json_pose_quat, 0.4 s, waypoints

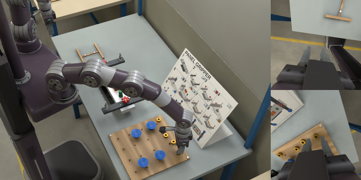R 415 -586 50, 0 0 -100, -51 -86 0, 36. L 261 408 167, 0 0 -100, -21 -98 0, 37. Base. Camera -271 -1192 1448, 39 54 -74, 82 -58 0
{"right": {"position": [0.415, -0.586, 0.050], "rotation": [0.002, -0.965, 0.263, -0.001], "gripper": 0.036}, "left": {"position": [0.261, 0.408, 0.167], "rotation": [0.001, -0.994, 0.107, 0.001], "gripper": 0.037}, "base": [0.000, 0.000, 0.000]}

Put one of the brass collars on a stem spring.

{"right": {"position": [0.415, -0.586, 0.029], "rotation": [0.002, -0.999, 0.034, -0.002]}, "left": {"position": [0.261, 0.407, 0.167], "rotation": [0.000, -0.994, 0.107, 0.001]}}
